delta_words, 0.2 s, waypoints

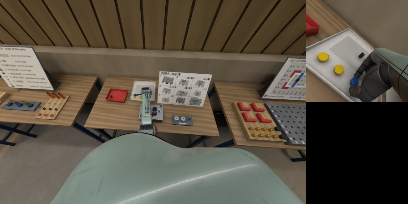R -81 863 647, -1 100 0, -2 0 100, 11, tips 20 36 148, 21 78 150, 8 53 76, -14 52 67. Base. Head -26 56. Camera 887, 0 83 56, 100 0 0

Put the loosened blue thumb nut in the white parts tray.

R right 1 ccw 1 open 3t500497500i500502500m500499501r500500500 B500500500 E501500
